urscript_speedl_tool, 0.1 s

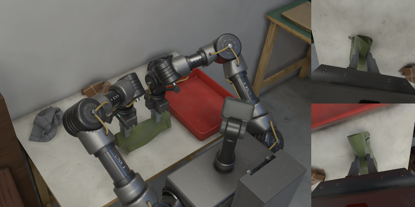R 38 1135 1106, 0 100 0, 57 0 -82, 21. L -84 1133 1021, 0 100 0, -57 0 82, 24. Base. Camera 1212, 2 69 72, 100 -3 0

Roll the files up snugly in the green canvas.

speedl(in_tool([-0.001, -0.003, -0.012, 0.11, -0.05, -0.01]), a=5) # right
rq_move(213) # right
speedl(in_tool([-0.001, 0.003, -0.012, -0.11, 0.05, 0.01]), a=5) # left
rq_move(206) # left
set_base([0.000, 0.000, 0.00])
